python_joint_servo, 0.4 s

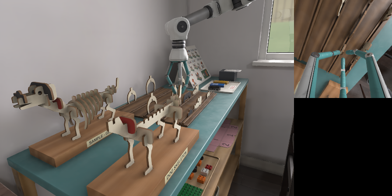R joints 71 87 -92 105 -97 70 48, 371 -449 90, 0 0 -100, -88 48 0, 23, tips 0 -18 200, 15 9 199, -15 9 199. Torso joints 457. Base. Camera 471 459 342, 6 -95 -29, -100 -4 -5
arm.servo_j([1.248, 1.525, -1.612, 1.841, -1.693, 1.223, 0.844])
arm.gripper.move(0.023)
arm.move_thumb(0.000, -0.018, 0.200)
arm.move_index(0.015, 0.009, 0.199)
arm.move_middle(-0.015, 0.009, 0.199)
torso.move(0.457)
base.move(0.000, 0.000, 0.000)

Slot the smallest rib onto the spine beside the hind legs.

arm.servo_j([1.225, 1.512, -1.625, 1.826, -1.704, 1.188, 0.847])
arm.move_thumb(0.000, -0.018, 0.199)
arm.move_middle(-0.016, 0.009, 0.200)
